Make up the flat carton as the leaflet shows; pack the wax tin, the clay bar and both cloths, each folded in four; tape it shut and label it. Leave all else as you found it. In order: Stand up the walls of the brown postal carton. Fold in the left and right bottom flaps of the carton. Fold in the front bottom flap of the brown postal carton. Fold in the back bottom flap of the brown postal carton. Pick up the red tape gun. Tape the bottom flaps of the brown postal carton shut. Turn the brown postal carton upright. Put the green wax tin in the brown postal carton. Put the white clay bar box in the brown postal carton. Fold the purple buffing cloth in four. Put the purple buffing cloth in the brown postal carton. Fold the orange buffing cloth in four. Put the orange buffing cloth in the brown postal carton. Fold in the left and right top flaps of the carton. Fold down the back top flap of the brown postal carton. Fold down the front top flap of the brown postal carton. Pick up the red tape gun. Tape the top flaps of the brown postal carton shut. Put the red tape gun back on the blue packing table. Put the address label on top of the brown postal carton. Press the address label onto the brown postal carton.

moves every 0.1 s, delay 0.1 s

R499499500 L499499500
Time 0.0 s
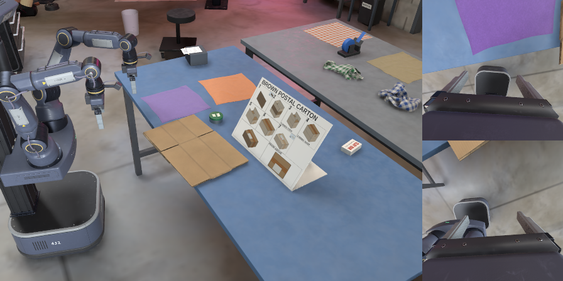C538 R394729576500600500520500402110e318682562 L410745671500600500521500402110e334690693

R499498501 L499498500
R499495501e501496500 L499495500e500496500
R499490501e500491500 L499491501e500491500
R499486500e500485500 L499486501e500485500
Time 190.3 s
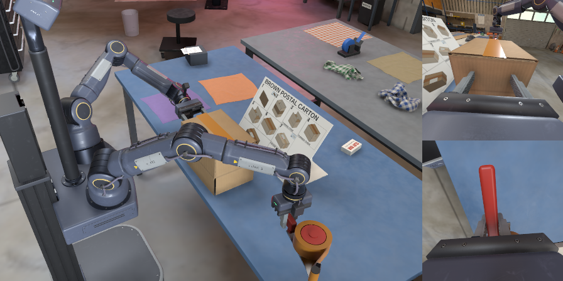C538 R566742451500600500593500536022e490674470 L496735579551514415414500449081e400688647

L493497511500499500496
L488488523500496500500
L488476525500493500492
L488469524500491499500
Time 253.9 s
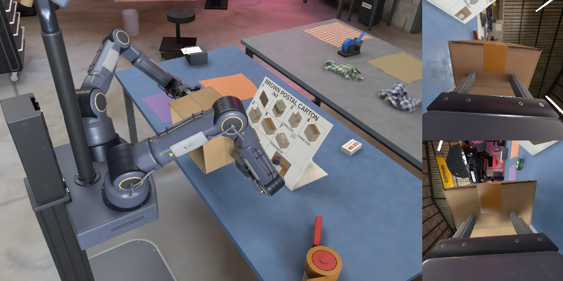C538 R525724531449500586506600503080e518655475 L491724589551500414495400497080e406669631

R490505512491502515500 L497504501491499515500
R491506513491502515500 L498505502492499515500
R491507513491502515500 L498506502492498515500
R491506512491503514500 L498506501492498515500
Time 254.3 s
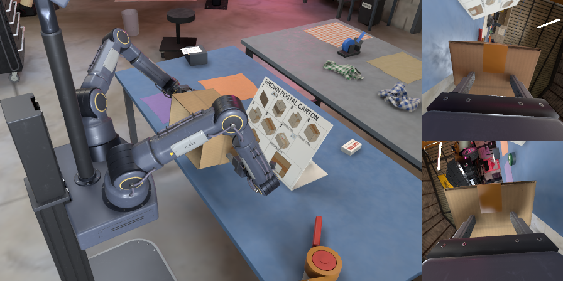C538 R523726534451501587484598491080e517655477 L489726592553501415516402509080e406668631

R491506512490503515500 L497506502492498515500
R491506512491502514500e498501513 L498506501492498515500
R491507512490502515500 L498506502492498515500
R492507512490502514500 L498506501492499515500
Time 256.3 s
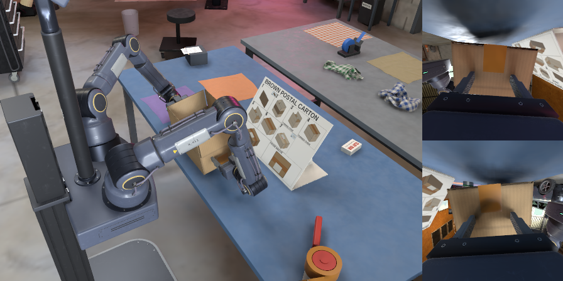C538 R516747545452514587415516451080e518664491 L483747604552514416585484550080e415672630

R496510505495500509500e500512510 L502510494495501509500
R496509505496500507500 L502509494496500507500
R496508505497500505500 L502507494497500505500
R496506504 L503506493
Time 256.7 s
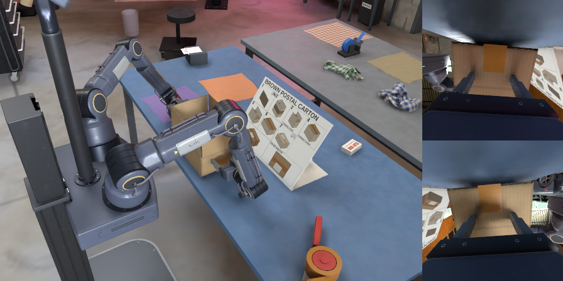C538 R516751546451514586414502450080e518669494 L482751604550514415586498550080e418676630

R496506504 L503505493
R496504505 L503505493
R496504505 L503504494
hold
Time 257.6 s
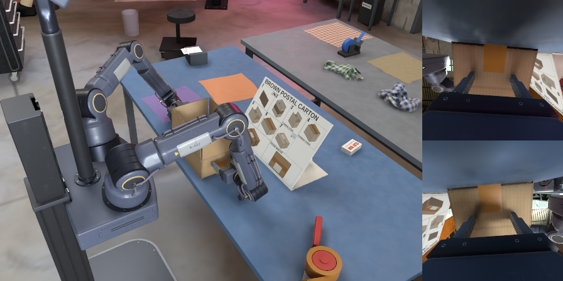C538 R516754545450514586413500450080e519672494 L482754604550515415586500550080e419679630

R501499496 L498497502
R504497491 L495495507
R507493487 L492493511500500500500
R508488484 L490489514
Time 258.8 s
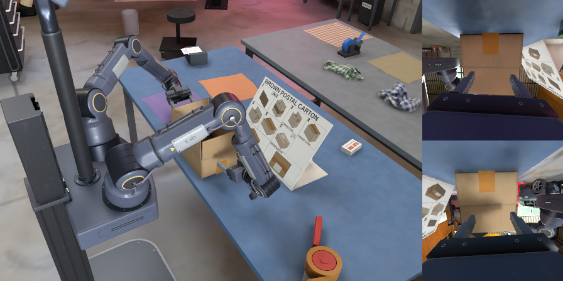C538 R522741530447524581417506444080e517659488 L479743618540524412592491539080e418673629

R498489485495494491500 L506497510513510496500
R498489486495494491500 L506497510513511496500
R497489486495494491500 L506496511513511497503
R497489485495494491500 L507497511513511497500
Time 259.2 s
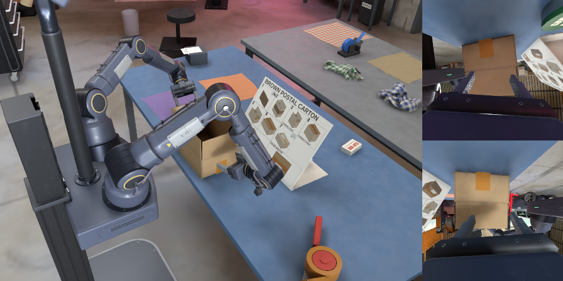C538 R521737525444536575423511437080e512650487 L481742623528539412596480522080e423672627

R498489485494494491500 L507497511513510497500
R498489486494494491500 L507497510512510497500
R498489485495494491500 L506497511512510496500
R498489485495494491500 L506497511512511496500
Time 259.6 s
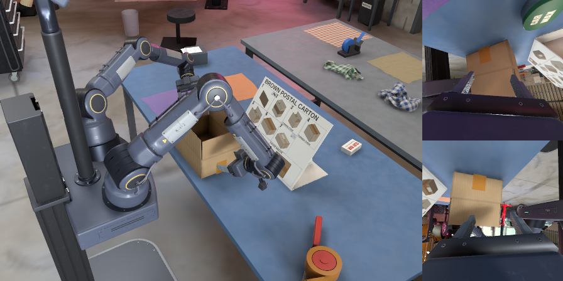C538 R520732519444550567430515430080e506642487 L484741628517553417596474503083e428672624

R498488485495494491500 L507497512513510497500
R498488485495494491500 L507497512513510497500
R498489485495494492500 L506496512513510497500
R498489485495494492500e484486501 L506496512513511497500
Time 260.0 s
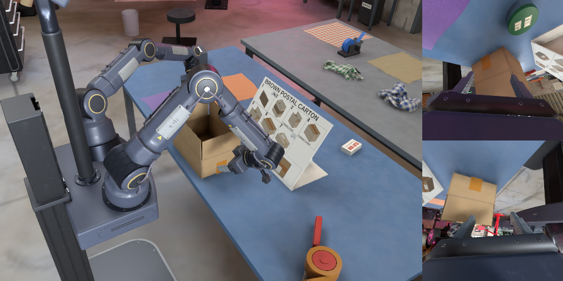C538 R519728513446561558439518423080e500634485 L487741633509566426594470484083e433672622

R499489485494494491500 L507497512513511496503
R498488485494494491500 L507498511512510496500
R498488483494494490500 L508499509513510497500
R497487481494493489500 L510500507513510497500
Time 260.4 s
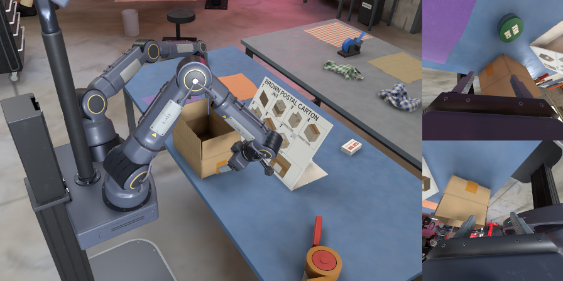C538 R519723507450572548448519417080e493628484 L490740638502578438589470465083e438672619

R497486480494492489500 L511502504513510497500
R496485480493492488500 L512504502512510497500
R496485479492492488500 L512505500512510497500
R496484478492492487500 L512506500512510496500
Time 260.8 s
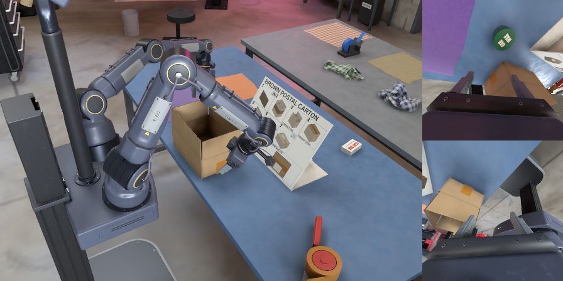C538 R518718499459584536460519410080e483620480 L496741640497588453581474447086e442670615

R496484478493492487500 L512506500512510496500
R496483478493491487500 L512506500512510497503
R496484479492491488500 L513505500513510497500
R497484479492492488500e472491475 L513505500513510497500
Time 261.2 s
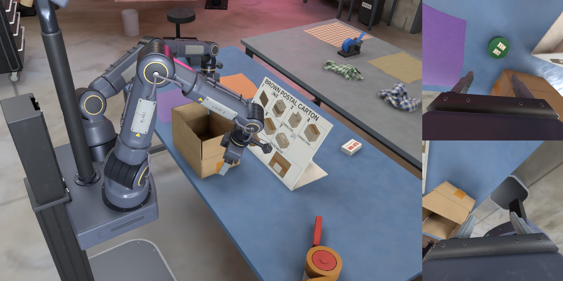C538 R517711490472593522475515404080e470613470 L501744640496595469571481432086e445666610

R496483478492492487500 L514505500512510496500
R496482479492492488500 L513505500512509496500
R495483479492492489500 L513504500512509497500
R496485480493492489500e505527406 L513503500512509497500
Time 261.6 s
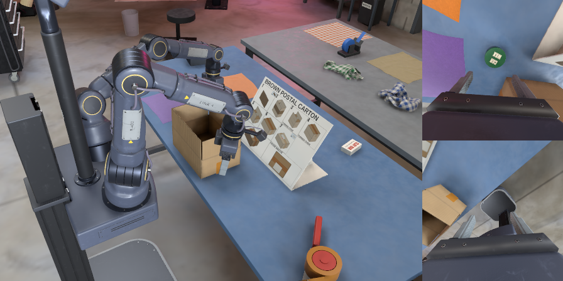C538 R516704481487599509488507401080e458611455 L507746641498599487560491421089e448662606

R498487482494492489500e512535413 L512503500511509497500
R500488484495495491500 L508502500508507498500
R498493493497498495500 L503501501
R498497499
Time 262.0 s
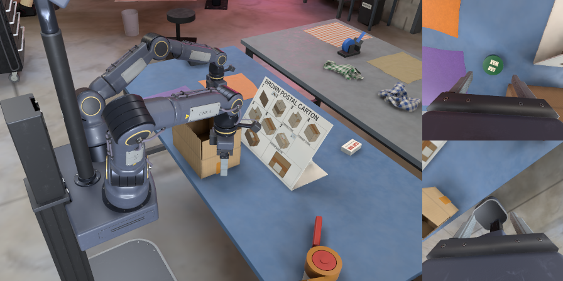C538 R515699475500600501497501400080e460622423 L511748641500600500551500414089e450659601

L499500500
hold
L499507499
L499522500
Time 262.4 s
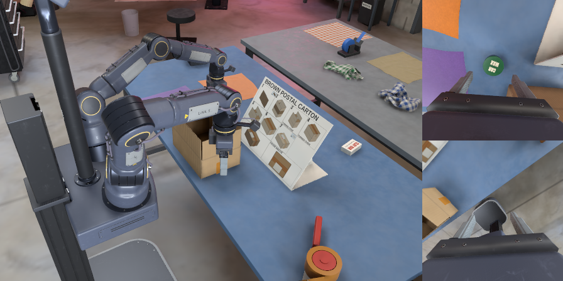C538 R515699475500600500497500400080e460622422 L511748641500600500551500414089e451659601

L499535500
L500539500
L499533500500500499497
L499525500500500499497
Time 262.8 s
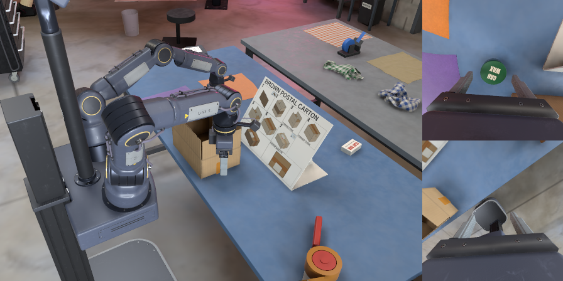C538 R515699475500600500497500400080e460622422 L511762641500600500551500414089e453666603

L499517500
L499516499
L499512500
L499506500
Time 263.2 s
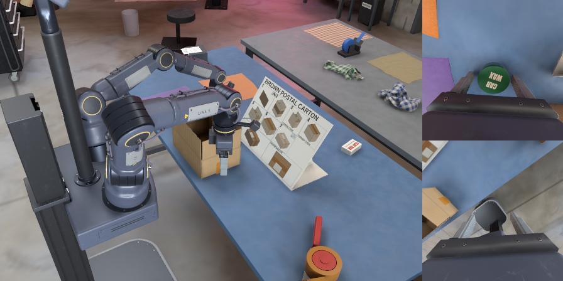C538 R515699475500600500497500400080e460622422 L511770641500600499551499414086e454672604

hold
hold
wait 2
L499499500501500500495
hold
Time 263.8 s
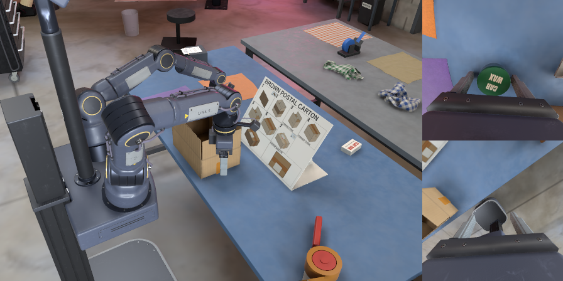C538 R515699475500600500497500400080e460622422 L511771641500600500551500414086e454673604

L499499499500500500500
hold
hold
L499499500500500500495
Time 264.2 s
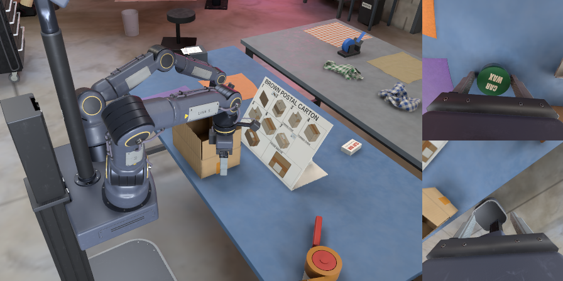C538 R515699475500600500497500400080e460622422 L511771641500600500551500414081e455672604

hold
L499499500500500500495
hold
L499500500500500500495
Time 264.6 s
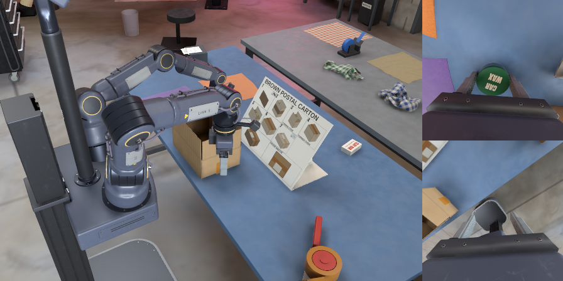C538 R515699475500600500497500400080e460622422 L511771641500600500551500414071e455673604

hold
L499500500500500500495
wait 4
L498483499
L498466499
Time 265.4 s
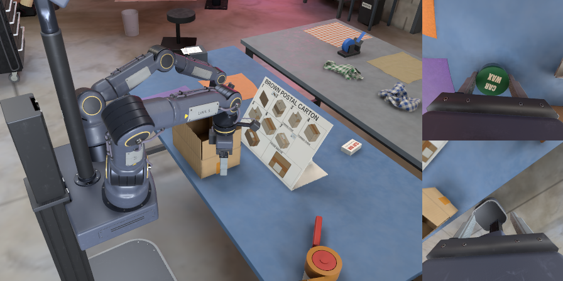C538 R515699475500600500497500400080e460622422 L511771641500600500551500414067e455673604

L498456499
L497457499
L498457499
L498458499
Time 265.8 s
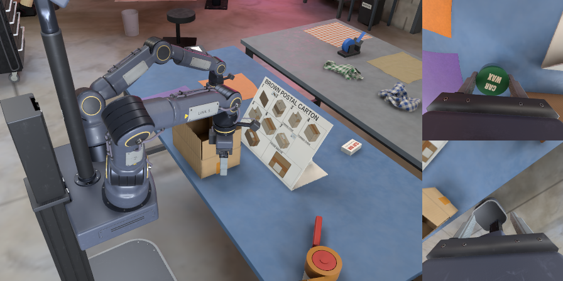C538 R515699475500600500497500400080e460622422 L511756641500600500551500414067e452662602

L498458496
L498459493
L498460489
L499462485
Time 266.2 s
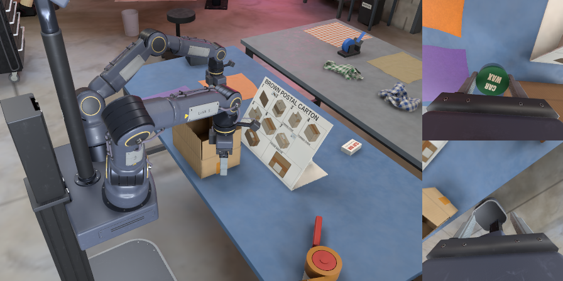C538 R515699475500600500497500400080e460622422 L510739639500600500551500414067e448653600

L499465481
L500466478
L499468474
L499472471
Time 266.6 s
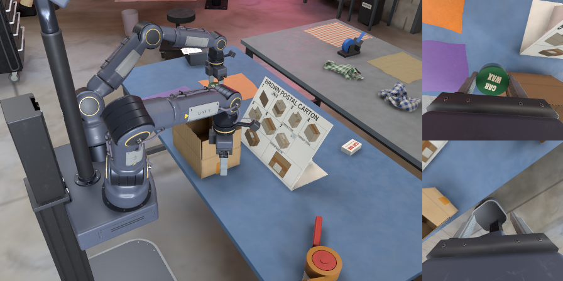C538 R515699475500600500497500400080e460622422 L510724632500600500551500414067e445644594

L499480465
L499487459e495481478
L498494454
L498497451
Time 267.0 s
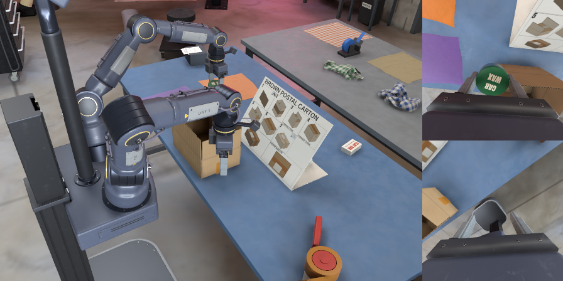C538 R515699475500600500497500400080e460622422 L510716618500600500551500414067e442635587

L498499450
L498499450
L498499449500501500500
L498500451
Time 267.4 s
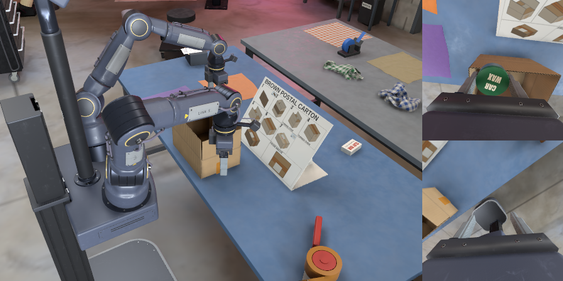C538 R515699475500600500497500400080e460622422 L510715597500600500551500414067e439629578

L498503453
L500506458
L502514465
L504521472
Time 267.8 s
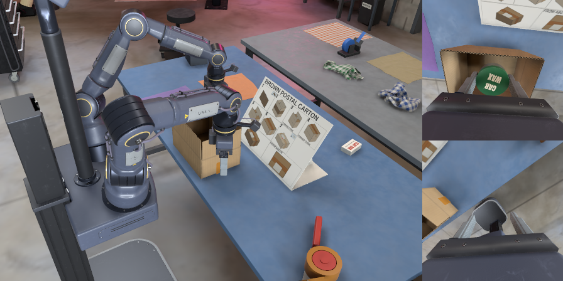C538 R515699475500600500497500400080e460622422 L510717578500600500550500413067e439626570

L505528481
L505533486
L504536492
L502537495
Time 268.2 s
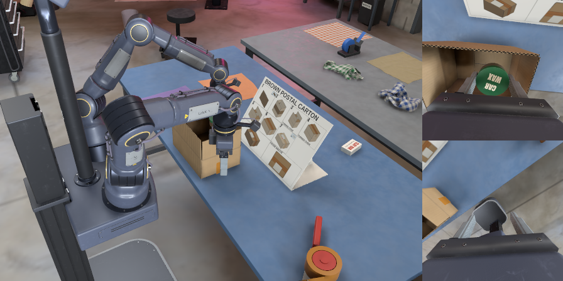C538 R515699475500600500497500400080e460622422 L512728569499600500550501413067e445629566

L500539498
L499541499
L498542500
L499540500
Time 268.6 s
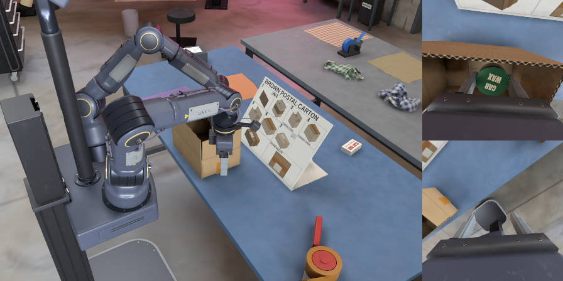C538 R515699475500600500497500400080e460622422 L513745568499600500550500413067e452636566

L499537501
L499533501
L499525500
L499518500
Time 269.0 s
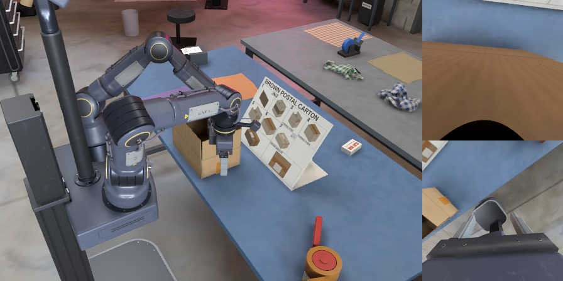C538 R515699475500600500497500400080e460622422 L513761568499600500550500413067e459645566

L499513500
L499509501
L498508500
L498507500
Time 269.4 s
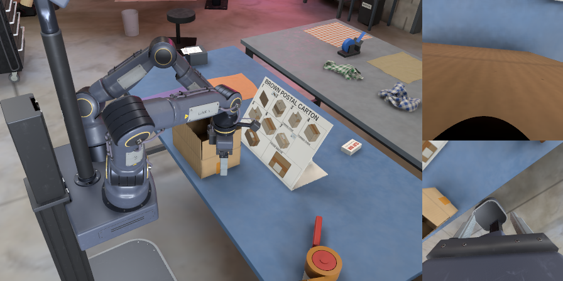C538 R515699475500600500497500400080e460622422 L513767568500600500550500413067e462649566

L499504500
hold
hold
L499501501500500500513
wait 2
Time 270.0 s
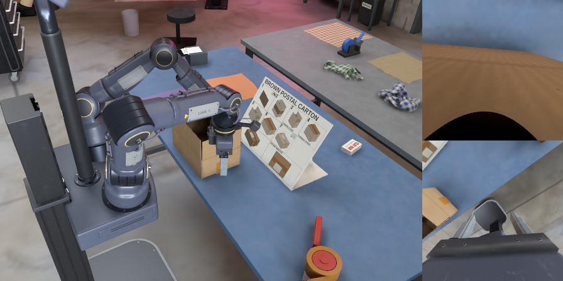C538 R515699475500600500497500400080e460622422 L513769568500600500550500413067e463650567

hold
hold
L498499500
hold
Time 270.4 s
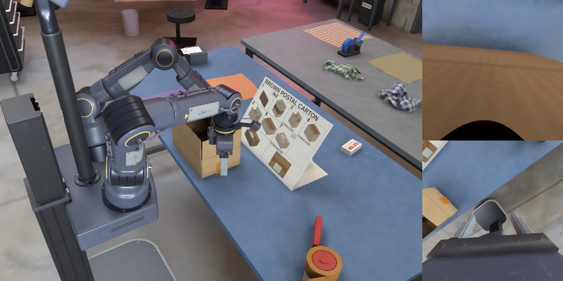C538 R515699475500600500497500400080e460622422 L513770568500600500550500413080e463651567

hold
hold
L499492500
L499484500
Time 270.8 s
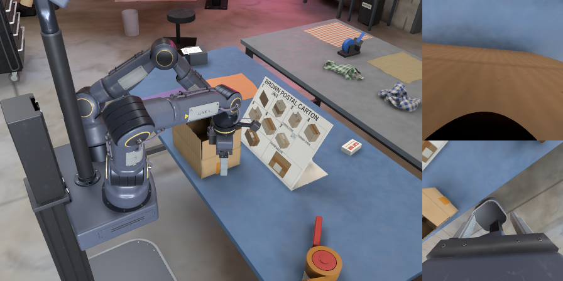C538 R515699475500600500497500400080e460622422 L513769568500600500550500413080e463650566

L499480500
L499478500
L499469500
L499457501
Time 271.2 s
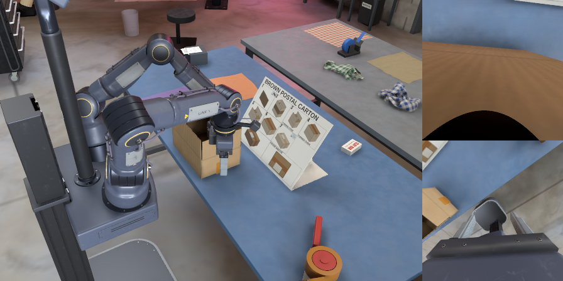C538 R515699475500600500497500400080e460622422 L513761568500600500550500413080e460646566

L499452501
L499451500
L499452500
L499451500
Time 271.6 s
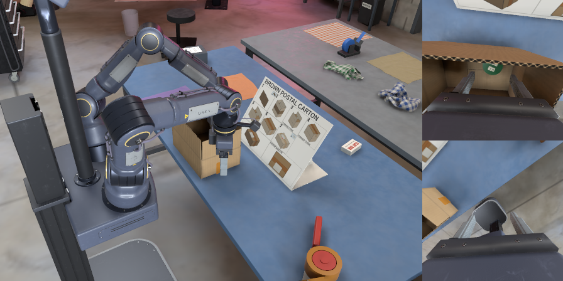C538 R515699475500600500497500400080e460622422 L513741568500600500550500413080e452636566

L499452500
L498453502500501500504
L497465513500507500500
L495477524500513500508
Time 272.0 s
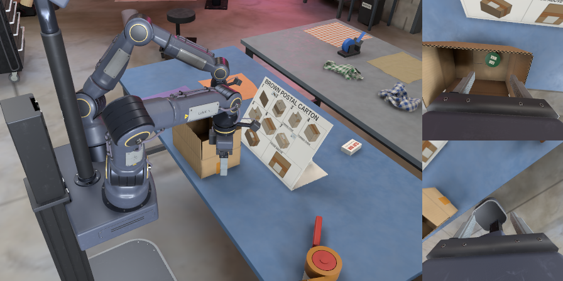C538 R515699475500600500497500400080e460622422 L513722568500600500549500413080e444628566

L495484531500516500500
L494484531500517500511
L495484530500517500500
R498499500 L495484531500517500503
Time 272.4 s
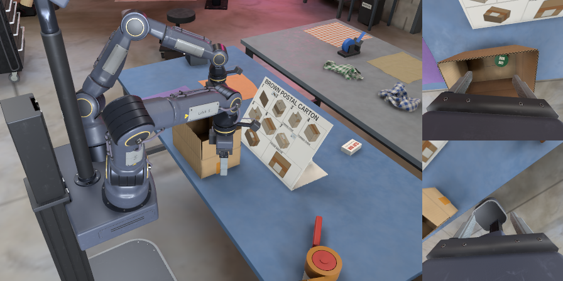C538 R515699475500600500497500400080e460622422 L511715580500600500527500404092e439627572

L495484530500517500500
L494484531500517500504
L494484531500517500500
L495484530500517500504
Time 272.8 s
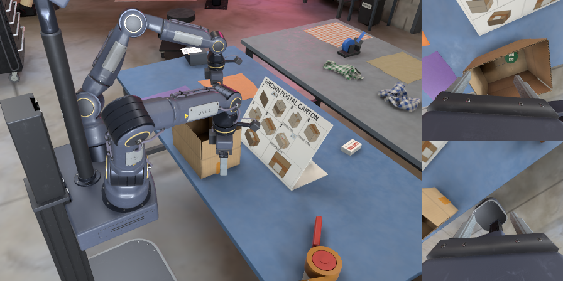C538 R515699475500600500497500400080e460622422 L510708593500600500503500400099e436627579

L495483530501517500500
L494484531501517500503
L494484530500517500500
L495484531500517500504
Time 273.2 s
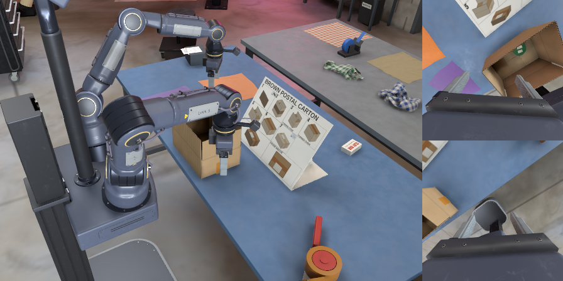C538 R515699475500600500497500400080e460622422 L508702606500600500478500402106e434628584

L495484531500517500500
L495485528500515500500
L496490518500510500500
hold
